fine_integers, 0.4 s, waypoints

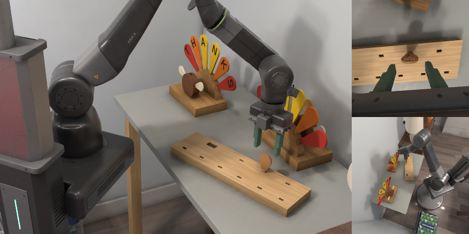R 255 -495 115, 0 0 -100, -34 -94 0, 55. Base. Camera -984 -744 934, 79 34 -51, 40 -92 1
25536,-49520,11507,-30937,5410,53,5550,0,0,0

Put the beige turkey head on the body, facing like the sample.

25748,-49469,6857,-30987,5419,-41,5550,0,3,0
